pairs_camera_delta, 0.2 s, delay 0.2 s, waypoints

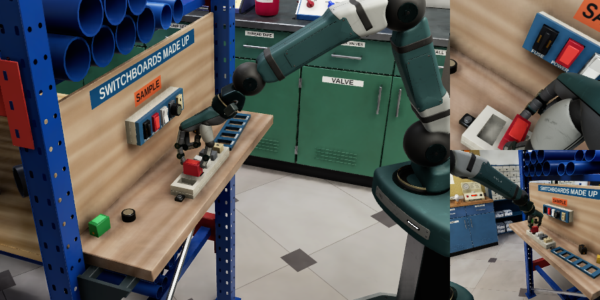R -76 26 1300, -10 97 21, -93 -16 32, 21, tips 15 22 124, 15 71 125, 6 44 63. Base. Camera 1551, -1 -89 -47

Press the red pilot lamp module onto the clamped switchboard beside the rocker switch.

position x=+2 y=-5 z=+9 rotation rx=+0.0 ry=+0.1 rz=+0.0 grip=-15 thumb thumb_x=+2 thumb_y=+22 thumb_z=-5 index index_x=+3 index_y=-21 index_z=-6 middle middle_x=+0 middle_y=+0 middle_z=+0 | base forward=+1 left=+0 turn_left=+0.0
